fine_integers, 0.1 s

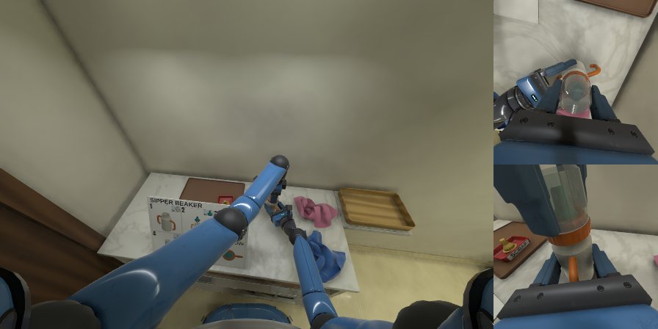R 593 -131 53, 88 38 -28, 39 -92 0, 57. L 593 -131 136, 1 0 -100, 99 -12 1, 54. Base. Camera 111 0 858, 69 0 -72, 0 -100 0
59291,-13143,5341,-22903,-4682,-17132,5697,59307,-13150,13582,23480,20751,48,5351,0,0,0

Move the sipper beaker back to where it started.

59292,-13148,5042,-22954,-4666,-17080,8997,59259,-13175,13956,23531,20756,-31,4370,-4,-11,-6
